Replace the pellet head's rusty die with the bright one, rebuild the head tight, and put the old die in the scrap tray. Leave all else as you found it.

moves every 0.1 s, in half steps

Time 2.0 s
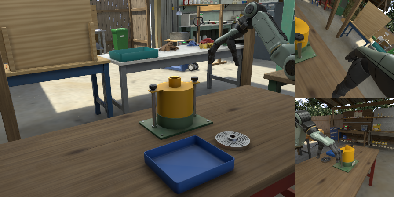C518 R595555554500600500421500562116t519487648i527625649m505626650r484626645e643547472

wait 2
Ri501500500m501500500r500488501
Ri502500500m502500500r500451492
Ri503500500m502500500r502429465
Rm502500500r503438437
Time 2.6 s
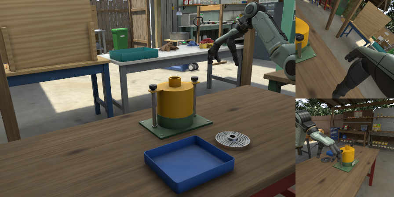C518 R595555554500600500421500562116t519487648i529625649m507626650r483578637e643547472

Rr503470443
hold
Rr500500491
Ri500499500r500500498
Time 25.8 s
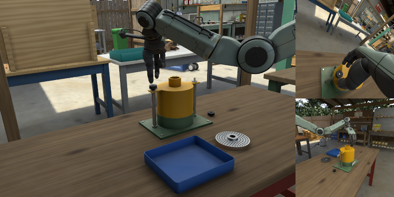C518 R507555489500600500517500599053t520520648i531592650m508592650r487548580e581528431

R501530502t500504500i500495500m500495500
R501534502t500503500i500495500m500495500
R500532500t500503500m500495500
R502522499t500503500i500496500m501495500
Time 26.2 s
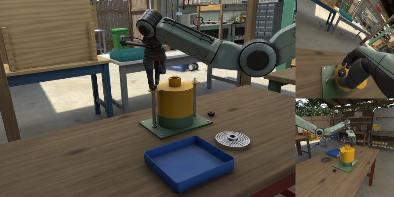C518 R507562489500600500517500599043t520525648i531586650m508586650r487548580e583530430

R502514499t500503500i500496500m501495500
Rt500503500i500496500m500495500
Rt500503500i500496500m500495500
Rt500504500i500496500m500495500
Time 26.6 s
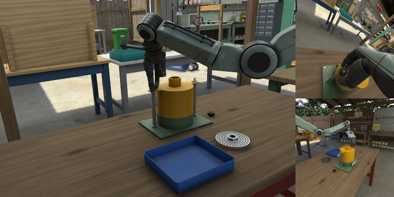C518 R507564489500600500517500599034t520528648i531581650m508580650r487548580e583531430

Ri500496500m500495500
Rt500504500i500496500m500495500
Rt499504500i500496500m500499500
Ri500496500
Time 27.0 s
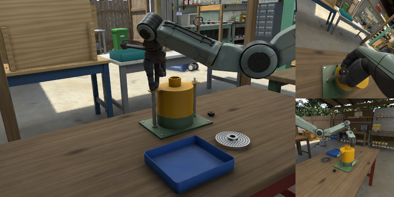C518 R507563489500600500517500599026t520531649i531576650m508576650r487548580e583531430

R499500498501494502500t500499500i500495500m500501499
R500500500501486502500t501513497i499494498m499491497r500500499
R500500500500470500500t503528491i498487495m499484493r500500496
R499500498499452498500t504535488i497485494m499482493
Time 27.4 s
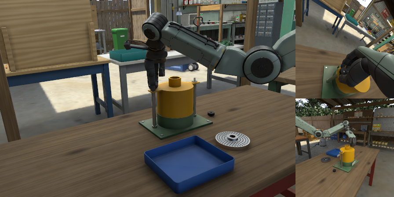C518 R507563489500600500504500600023t520533648i531575650m508575649r487548578e586535430

R500500500498436501500t502528491i498488496m500487495r500500496
R500500500498424501500t503531489i498485495m499484494r500500497
R500500500500420500500t503535487i498483494m499482492r500500497
R500500500500420500500t504538485i497482493m499480491r500501497
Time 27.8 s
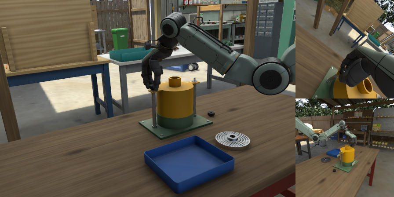C518 R507563489501600500444500583022t520534648i531574650m508574650r487549573e595545433

R500500500498422501500r500501497
R500500500498422501500m499481491r500501497
R502500499498422501500r500501497
R500500500498424501500
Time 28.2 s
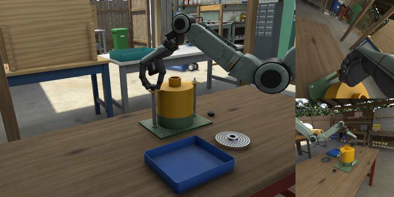C518 R507563489501600501410500544022t520534648i531575649m507574650r487550570e600546440

R501500502498440501500r500501498
R501500502498470501500
R501500502498492501500
hold
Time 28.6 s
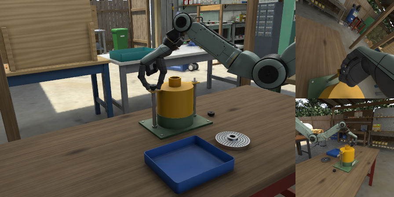C518 R507563489500600500401500517021t521534648i530575649m507574650r487551568e601544445

Rt502532488i498484494m500485493r500501499
Rt501527491i498487496m500487495
Rt500522493i498490497m500490496
R500502500t500509498i499496499m500496499
Rt501500500i500500499m500499500r500499501
Rt500499500i500501500m500500499
Rm500500499
Rt500500499i500501500m500501500
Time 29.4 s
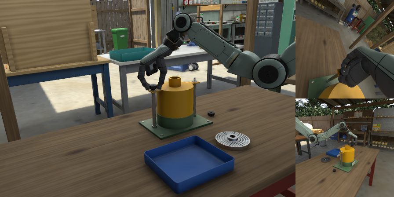C518 R507563489500600500401500517026t521531649i531577650m507576650r487551568e601544445

R500502496t500498500i500502500m500502500
R495502466t500496500i500504500m499504500
R486500439m499504500
R474498474500506500500t500499500i500501500
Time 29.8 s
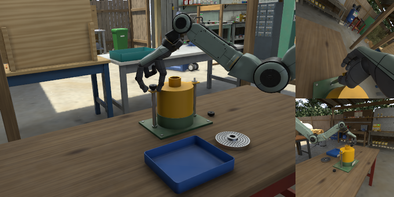C518 R505564482500600500401500517033t521528648i531580650m506580650r487551568e601546441

R466498537500514500500m501502500r500499503
R491498578500518500500t499502500i500501500r500499506
R531500588500518500500i500501500r500498507
R559500561501518502500t491507500m501500500r500499506
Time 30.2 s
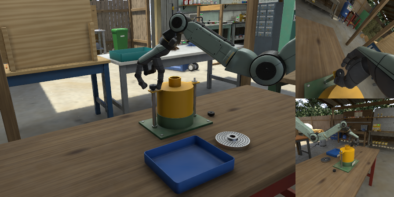C518 R506563495500600500405500531039t525524649i531581650m507582650r487549574e599541446

R563500515501518502500t486514499
R534502454502518499500t496505499r500500503
R495500413502516499500t498501500
R456500414499514498500t501499500r500500502
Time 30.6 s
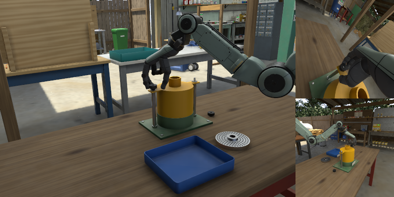C518 R510563487499600501410498544039t518532649i531590651m507589651r487549578e604550440

R435502442498514497500i500486498
R448504497499516498500m501491498
R472498557500516500500i500499500m500497499
R519498583498516501500r500500501
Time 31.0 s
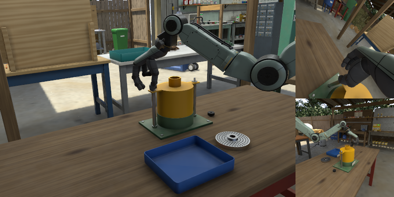C518 R500563487501600500415500553031t520531649i531580649m508581650r487549579e596543438

R558498575501518502500i500501500m500501500
R574500539503520501500t491505499i500501500
R564502496501518502500t487513498
R518504446500516500500t496504499
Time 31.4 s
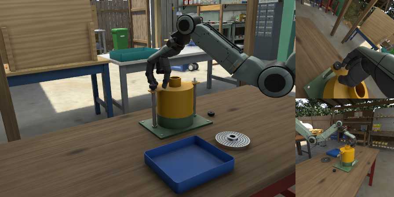C518 R514563493499600500425499566032t520531648i531581650m508582650r487549580e603549439

R468500419501516497500t498501500
R431500431499516498500
R421502466499516498500i500487499
R451502514499514498500t501500500m501492498
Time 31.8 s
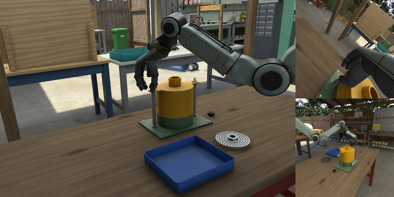C518 R502563483500600500434500575033t519531649i531582650m508584650r487549580e595545432

R494498563500516500500i500499500m500497500
R546498573500518500500i500501500m500499500
R579498552500518500500
R579500511503518501500t491505499
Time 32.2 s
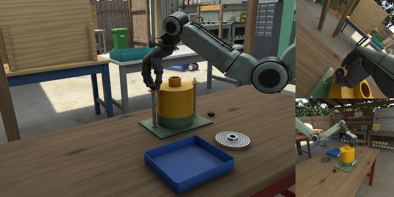C518 R510563494500600500446500584037t523526649i530581650m508581650r487549580e596545436

R553502473501518502500t489512498
R497502445500516500500t497503500
R443500436501516497500t499501500
R415500456
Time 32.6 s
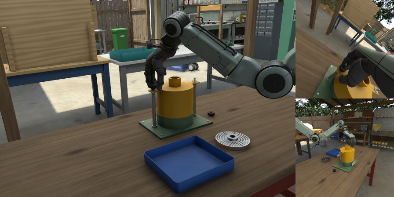C518 R507563486500600501458499591037t519532649i531588651m507587651r487549580e596547431

R417502487t501499500i501489498
R458502524i500496499
R510498559i500499500
R557498557499500503500i500501500
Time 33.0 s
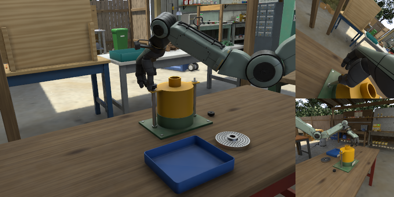C518 R501563492500600500457500590035t525527649i531581650m508581650r487549580e590539434

R584498535
R579500502t490505499
R551502472t489512498
R493502447t497504499
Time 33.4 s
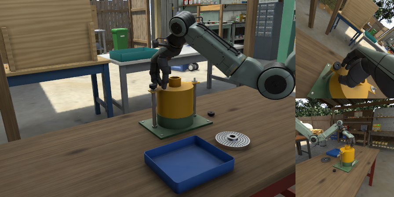C518 R515563490499600500457500591031t519531648i531581650m508581650r487549580e599549433

R441502437t499501500
R414500457
R415502484i500489499
R443502493m501493499
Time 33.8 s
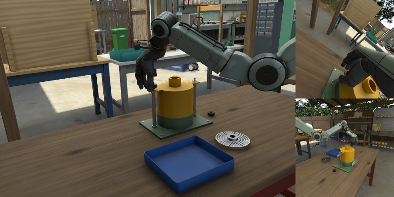C518 R499563484500600500457500590032t519531648i531581650m508582650r487549580e590541430

Ri500499500
R501498502m500499500
R505500504i500501500m500501500
R501500506
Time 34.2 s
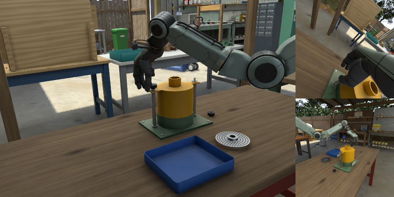C518 R498563485500600500457500590031t519531648i531581650m508581650r487549580e589539430

R509500529
R527500556
R558500555
R583498534t498501500
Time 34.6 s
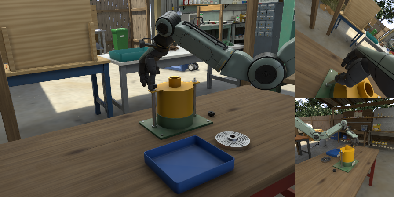C518 R505563492499600499457500590040t533523650i531581650m508582650r487549580e592541434

R579502502t490505499
R551502472t489512498
R492502445t496504499
R439502436t498501500
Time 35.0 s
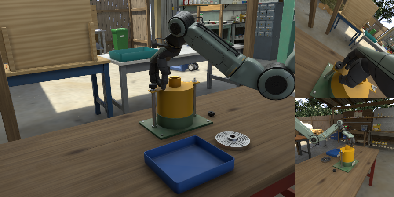C518 R512562488499600500458499591035t519532648i530589651m508582650r487549580e598549432

R413500460
R418504489i500488499
R458502524t501499500i500496499m500492498
R509498557i500499500m500497499
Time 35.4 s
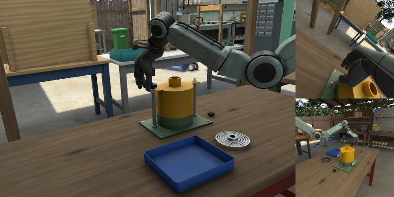C518 R499563488501600500457500590031t519531648i531580650m508581650r487549580e589539432

R556498558i500501500m500499500
R582498536
R581500501t491505499
R551502469t489512499
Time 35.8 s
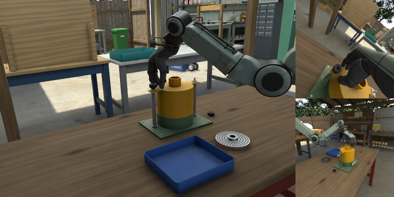C518 R513562493499600500457500590035t522528649i531581650m508581650r487549580e598547434

R492502445t496504500
R441502439t498501500
R412500458
R416504490t501499500i500489498
